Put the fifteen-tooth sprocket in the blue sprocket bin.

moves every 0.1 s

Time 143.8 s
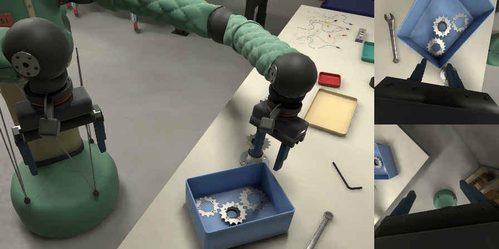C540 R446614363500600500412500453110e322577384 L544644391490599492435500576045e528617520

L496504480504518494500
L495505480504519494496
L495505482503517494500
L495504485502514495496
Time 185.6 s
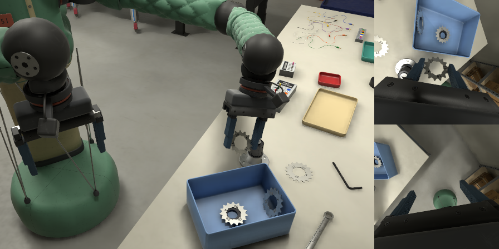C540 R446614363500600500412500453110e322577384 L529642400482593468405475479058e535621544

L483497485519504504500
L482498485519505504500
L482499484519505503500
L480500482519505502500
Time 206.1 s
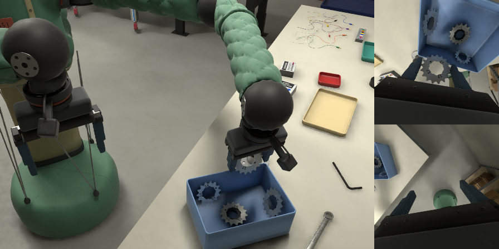C540 R446614363500600500412500453110e322578385 L533643390500596529405509470071e519594501

L498506501
L499513501
L499519501
L499525501
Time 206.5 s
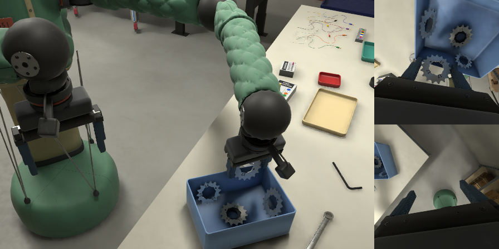C540 R446614363500600500412500453110e322578385 L533650390500596530405509470071e519597501

L498529501
L498528502
L498524503e494514491
L499517502
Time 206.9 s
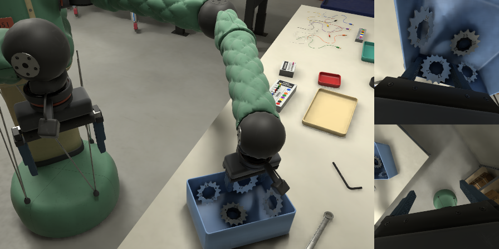C540 R446614363500600500412500453110e322578385 L533661390500596529405509470071e520602502

L498511501
L498508501500500501500
L499503501
L499500501
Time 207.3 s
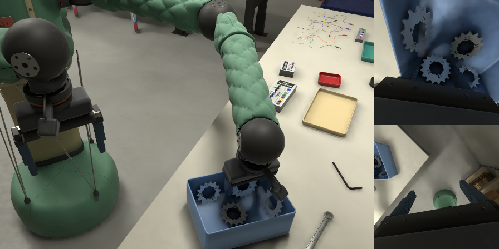C540 R446614363500600500412500453110e322578385 L533665391499596530405508470071e520604502

hold
hold
hold
hold
hold
L498498501
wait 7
L499499501
hold
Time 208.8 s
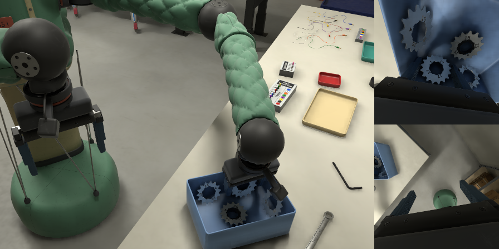C540 R446614363500600500412500453110e322578385 L533665391499596529405508470071e520604502

L498499501
L498498501
hold
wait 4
L499498500500500500510
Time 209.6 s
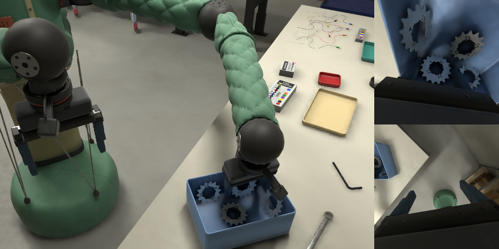C540 R446614363500600500412500453110e322578385 L533665391499596529405508470071e520604502

L499498500500500499507
hold
hold
L498497501
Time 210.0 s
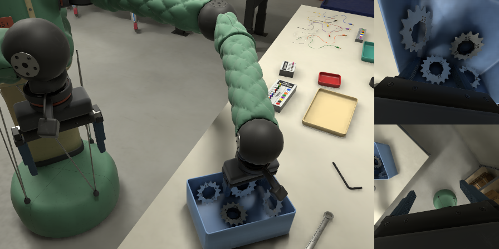C540 R446614363500600500412500453110e322578385 L533665391500596529405509470078e520604502

L498493499
L499487497
L499483496
L499479495
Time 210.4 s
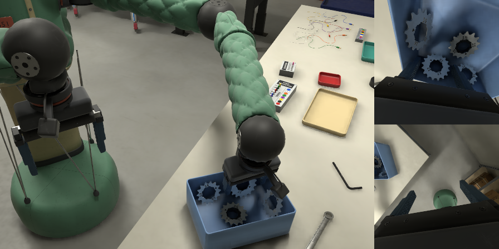C540 R446614363500600500412500453110e322578385 L533661389500596529405509470078e519603501

L499471493
L498464491
L497456490498500500500e485484477
L496451490496499500532e487481483
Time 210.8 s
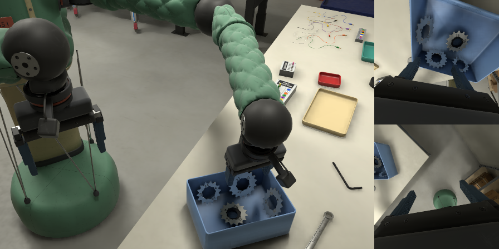C540 R446614363500600500412500453110e322578385 L533648386499596529405508470078e517597497

L494453498490499500500e501485503
L491458505485499499500e512489519
L491467510484499499500
L491473508486500500500
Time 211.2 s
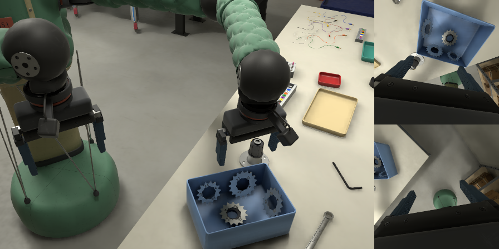C540 R446614364500600500412500453110e322578385 L530631386500599512405504468110e522590507

L493481505490500500500
L494487503493500500500
R498500500 L495492502496500500500
L498496502
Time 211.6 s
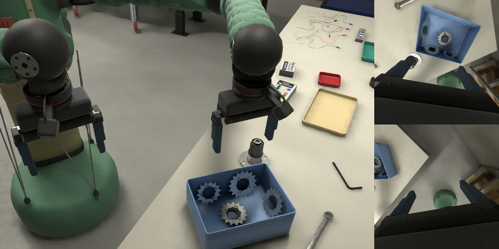C540 R446614363500600500412500453110e322579385 L528626388500600500405500468110e526590514

hold
hold
hold
R499498501
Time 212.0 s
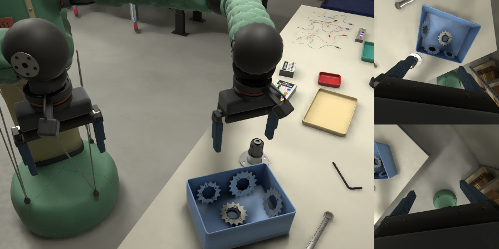C540 R446614363500600500412500453110e322579385 L529626388500600500405500468110e526590514

hold
L498499500
hold
hold
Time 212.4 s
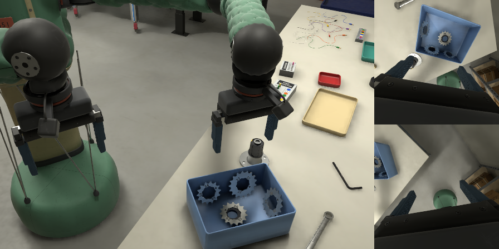C540 R446614363500600500412500453110e322578385 L528626388500600500405500468110e526590514

hold
hold
hold
hold
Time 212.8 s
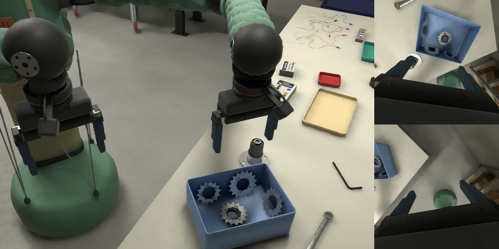C540 R446614363500600500412500453110e322578385 L528626388500600500405500468110e526590514

hold
hold
hold
hold
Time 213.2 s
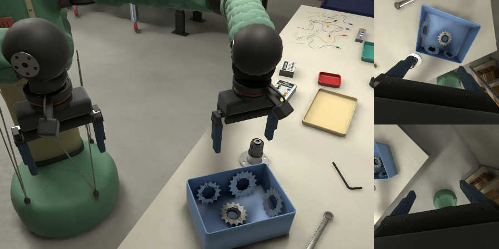C540 R446614363500600500412500453110e322578385 L528626388500600500405500468110e526590514

done
